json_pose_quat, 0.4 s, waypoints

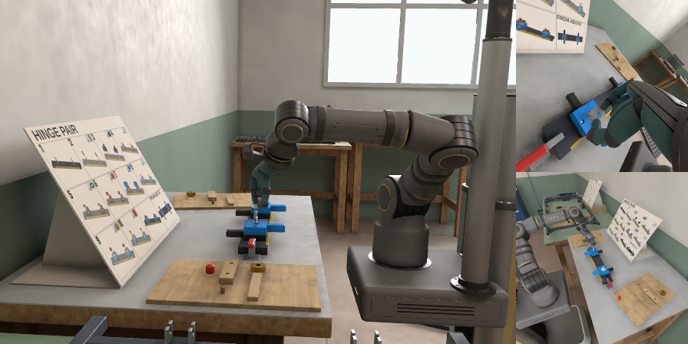R 400 170 88, 9 4 -100, 35 -94 0, 11, tips 14 22 91, 15 54 92, 5 37 55. Base. Camera 336 1143 327, 7 -98 -17, -100 -7 2
{"arm": {"position": [0.400, 0.170, 0.088], "rotation": [0.011, -0.983, -0.177, -0.049], "gripper": 0.011, "thumb": [0.014, 0.022, 0.091], "index": [0.015, 0.054, 0.092], "middle": [0.005, 0.037, 0.055]}, "base": [0.000, 0.000, 0.000]}

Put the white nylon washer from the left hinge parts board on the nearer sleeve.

{"arm": {"position": [0.406, 0.152, 0.079], "rotation": [0.009, -0.983, -0.177, -0.050], "gripper": 0.000, "thumb": [0.014, 0.025, 0.089], "index": [0.016, 0.049, 0.089]}}
